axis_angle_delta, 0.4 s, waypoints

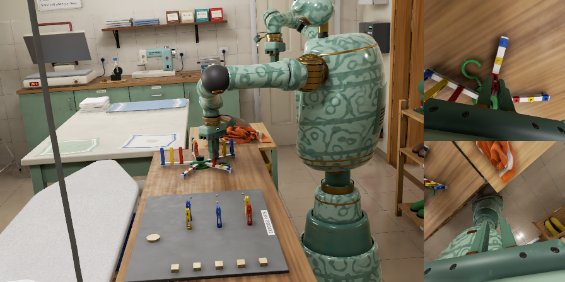R 297 -160 328, 0 0 -100, 0 -100 0, 21. L 417 233 58, 1 1 -100, 25 97 2, 12. Base. Camera -371 1798 598, 44 -86 -27, -90 -44 -7

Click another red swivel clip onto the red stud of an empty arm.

right position: 0.1 0.1 0.0
left position: 0.0 0.1 0.5; rotation: -0.48 0.75 -0.46 0.2; gripper: 0.0
base: 0.0 0.0 0.0
